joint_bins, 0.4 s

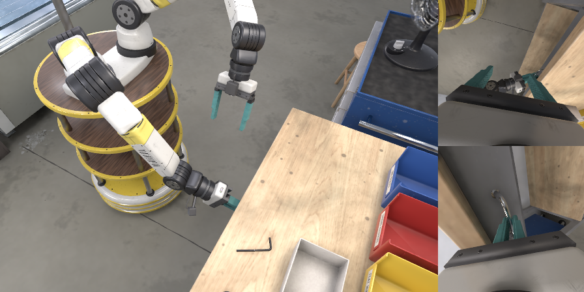R joints 28 63 10 93 142 36 94, 822 -269 795, 87 19 -45, -46 1 -89, 12. L joints 16 55 59 82 142 -59 134, 656 -106 991, 0 -40 -92, 100 0 0, 92. Camera 938 -680 1676, -30 54 -79, 88 48 0

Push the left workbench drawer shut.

130 123 127 138 130 133 125 82 128 128 128 128 128 128 128 213
